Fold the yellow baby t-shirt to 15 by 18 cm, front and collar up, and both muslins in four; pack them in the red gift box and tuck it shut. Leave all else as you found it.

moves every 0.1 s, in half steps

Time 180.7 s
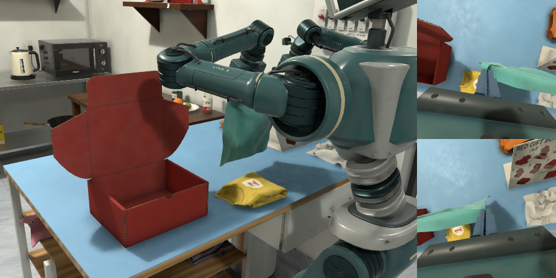C520 R571572581477593528577500564002e649540595 L527572545476593528577500564002e484538483

R522516467495500497500 L522514467495500497500e494482487
R515510477 L515510477e497486491
R508506488 L508508488498500499500
R502502497 L502502497
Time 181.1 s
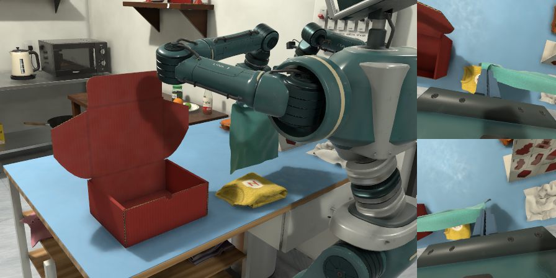C520 R574574577478594527577500564002e651541594 L530574541477594526577500564002e484535481

R500500500
hold
hold
hold
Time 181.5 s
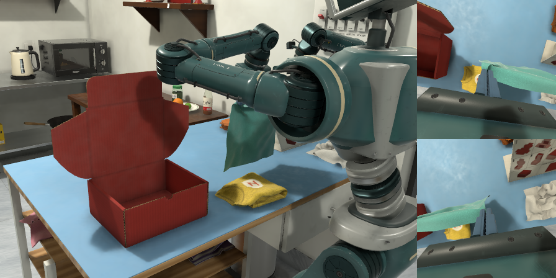C520 R574574577478594527577500564002e651541594 L530574541478594526577500564002e484535481

hold
hold
hold
R498508503 L498508503
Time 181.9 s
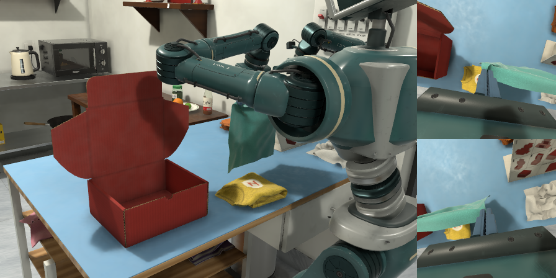C520 R573574577478594527577500564002e651541594 L530574541478594526577500564002e484535481

R493516507 L494514508
R489522512 L489522512
R486528514 L487528516
R485530516 L485530516
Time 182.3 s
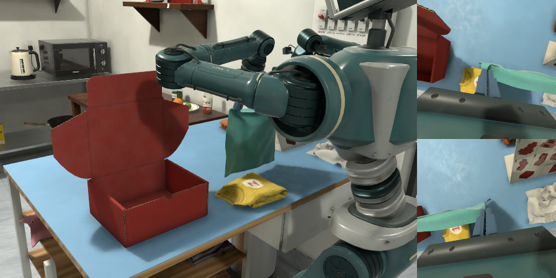C520 R571579579478594526577500564002e650543595 L528579543478594526577500564002e483538481

R485530519 L483528518501500498500
R485530519 L485528519
R483526518 L484528521500500500500
R482526519 L484526521
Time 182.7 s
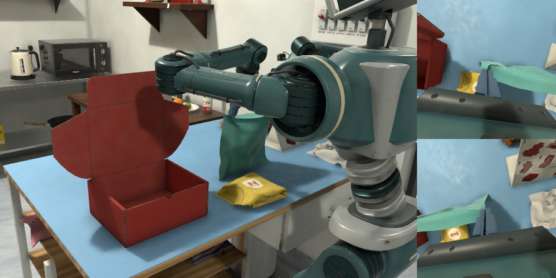C520 R567586584478594526577500564002e649547595 L524586548478594526577500564002e483542481

R483526522 L482526519
R483524522 L481524521
R481524521500500500500 L481524521
R481524521 L483524522
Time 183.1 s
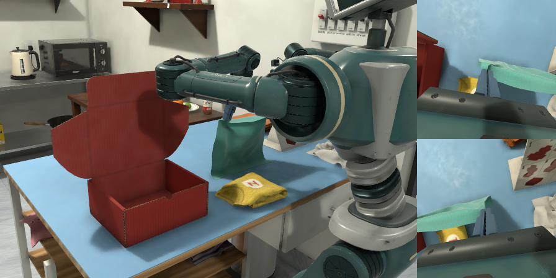C520 R563592589478594526577500564002e647549595 L520592553478594526577500564002e483545481

R482524524 L482524524
R483524522 L480524523
R481524521 L481524521
R481526521 L484524521
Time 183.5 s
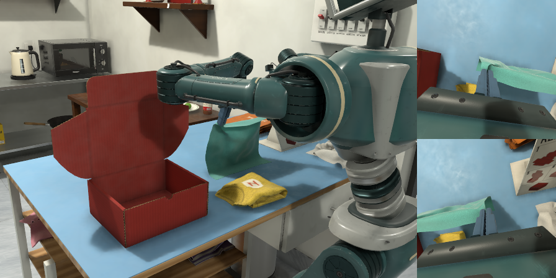C520 R559597594478594526577500564002e644552595 L516597558478594526577500564002e484548482

R484526521 L484526521
R484526521 L482526519
R484526521 L481526521e502504504
R482526519 L482526519
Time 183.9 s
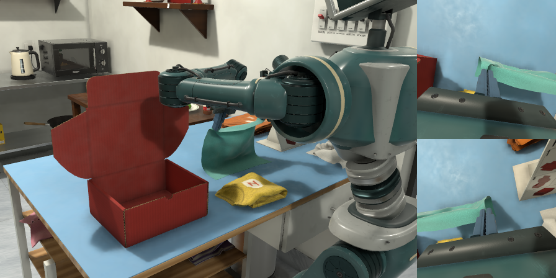C520 R555603598478594526577500564002e641554595 L512603563478594526577500564002e484551483

R482526519 L482526519
R484528521 L484528521
R485528519 L485526519
R487522516 L487520516
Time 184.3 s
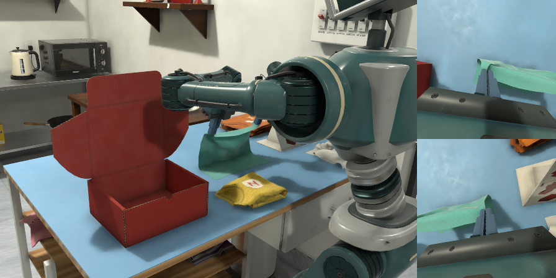C520 R552609602478594526577500564002e638557595 L509608567478594526577500564002e486553485

R491514511 L491516511
L495508504
hold
R500500500
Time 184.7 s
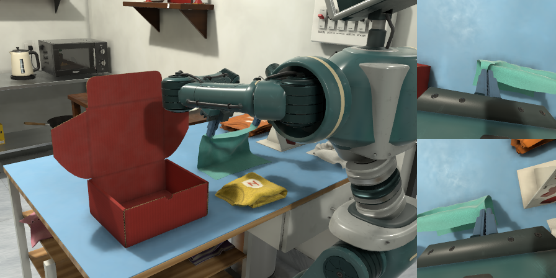C520 R551610604478594526577500564002e637558595 L508611568478594527577500564002e486555486

L500500500
hold
hold
hold
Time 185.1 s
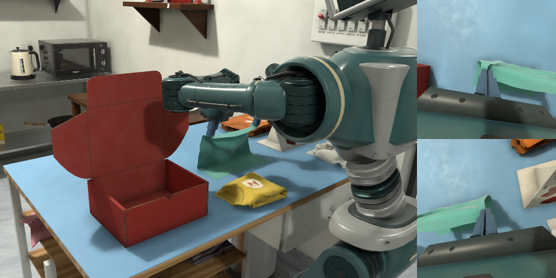C520 R551610604478594526577500564002e637558595 L508611568478594527577500564002e486555486

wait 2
R501502498 L500502500498500499500
R502510497496500499500 L502510497498500496500
R506520494493498500500 L506520494496500495500
R511532491488498499500 L508530488496500492500
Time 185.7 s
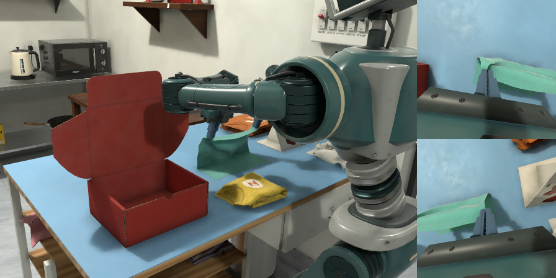C520 R551613603478595524577502564002e638559595 L508613567481595525577499564002e486556486

R513542487486498500500 L510540485495502489500
R514544486483498501500 L511544483493502488500
R514544486482498502500 L514544483492500487500
R515544484481498504500 L514544483492500487500
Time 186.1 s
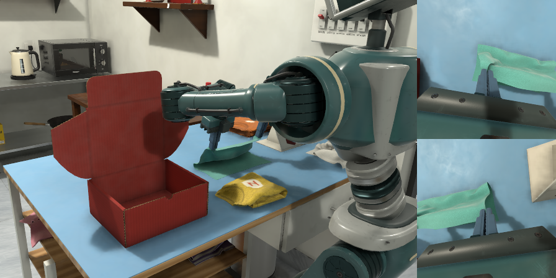C520 R555622600477597511576510564002e641563594 L511622564489597520577495564002e486561484

R515542481479498506500 L512544482492500487500
R515542484478498504500 L513542480492500487500e502516497
R515542484478496504500 L515542481491502489500
R517542482476496503500 L514542483489502488500
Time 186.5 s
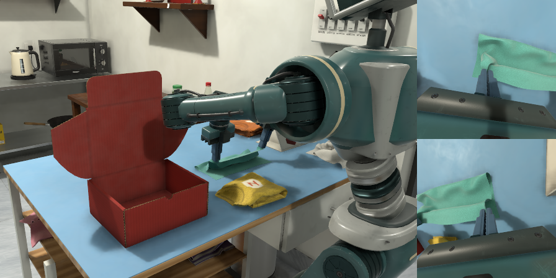C520 R558632596474596494574524563002e646568592 L514632559499599514577492563002e487566483

R515542484477498502500 L514542483488500485500
R513534487482498502500 L510532485490500486500
R508522491487498501500 L507522490494500491500
R505512496 L503512495
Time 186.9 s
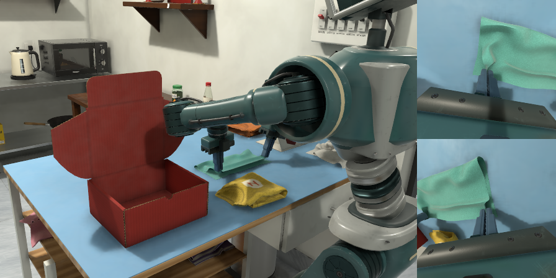C520 R561639593472594480572534560002e648572591 L517639556508599507576490564002e488570483

hold
hold
hold
R503506499507498490500 L499506497496502502500
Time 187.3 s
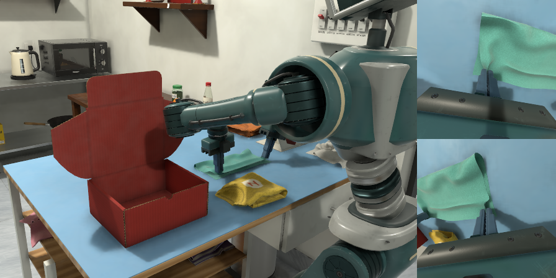C520 R561640593474594480573533560002e648572591 L517640556508599506576490564002e488570483

R504510498511498483500 L498510496494502506500
R502506501509500487500 L498508496
hold
R502500501
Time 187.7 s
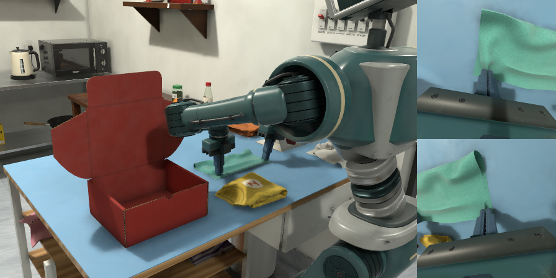C520 R561641592481597485574524562002e644571591 L517641556506600504577492563002e489570484

hold
R502500501500500500528 L497502498499500502528
R503500502501500498500
R505500503503500495500 L498502496498500503500
R504500505507500493500 L496500495497500505500
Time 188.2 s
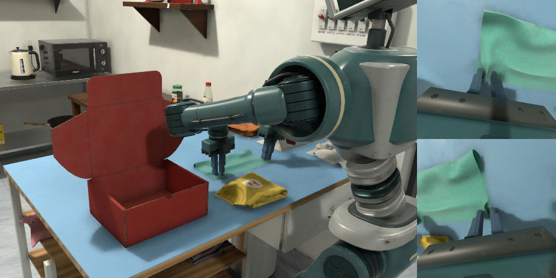C520 R562641593483598486575522562021e644571591 L516641555505600503577494564024e489570484

R506498506507500493500 L494500494497500505500
R506498506508500491500 L492500494497500505500
R506500506508500491500 L492500494495500504500
R505500503506500492500 L494500494
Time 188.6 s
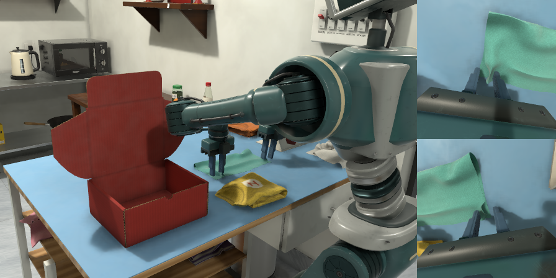C520 R563641594489599492576513564030e642570592 L515641554501600500577499564030e489570484

R505500503503500495500 L498500496499500502500
hold
R502500501501500498500
hold
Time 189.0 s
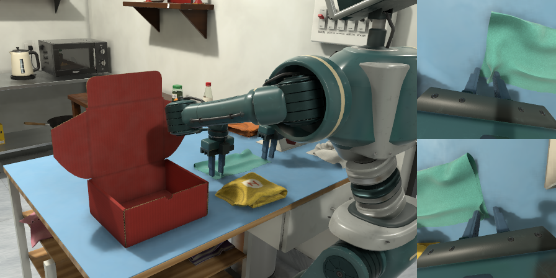C520 R564641595492599494576510564030e641570592 L514641554500600500577500564030e489570484

hold
R502490501500500500510 L492500494498500503500
R502480501501500498500 L486500488496500507500
R499472502502500497500 L482500483494498508500
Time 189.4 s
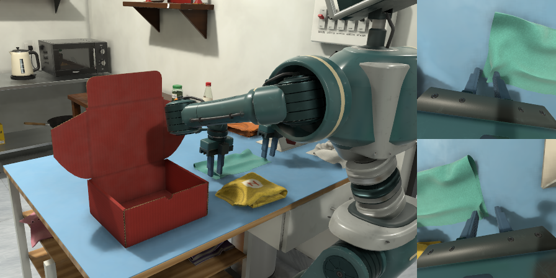C520 R564639595492600495576509564040e641569592 L513641552498600498577503564030e488569484

R494466498502500497500 L480498480494498508500
R483464496502500497500 L483496482496500507500
R476466493503500495500 L490492486
R472470491 L498486489499500502500
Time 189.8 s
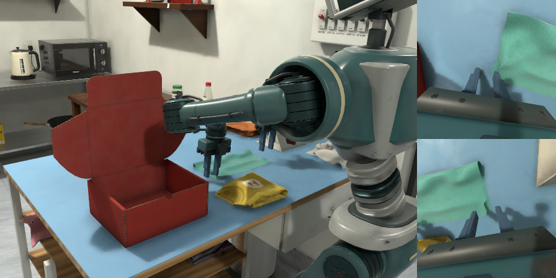C520 R561631594495600497577506564040e637566593 L509640549493600495577508564030e487568482

R472474488502500497500 L506478492502500501500e491484492
R468476486502500497500 L511470491504500501500e489482491
R464478486502500497500 L513464487504500501500e487480487
R463482483 L515460484504500501500
